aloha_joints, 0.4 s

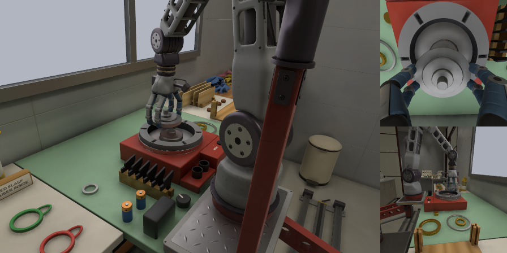R joints 19 6 133 0 40 -110, 643 -119 143, 1 0 -100, 0 100 0, 98, tips 19 -59 147, 18 55 147, -18 54 147, -18 -57 146. Torso joints 356. Base. Camera 182 518 486, 44 -79 -43, -85 -52 6
[0.339, 0.110, 2.323, 0.008, 0.702, -1.914, 0.77, 0.019, -0.059, 0.147, 0.018, 0.055, 0.147, -0.018, 0.054, 0.147, -0.018, -0.057, 0.146, 0.356, 0.000, 0.000, 0.000]

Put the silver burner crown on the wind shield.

[0.362, 0.098, 2.417, 0.005, 0.626, -1.936, 0.66, 0.019, -0.032, 0.148, 0.018, 0.014, 0.142, -0.018, 0.014, 0.142, -0.018, -0.013, 0.142, 0.356, 0.000, 0.000, 0.000]
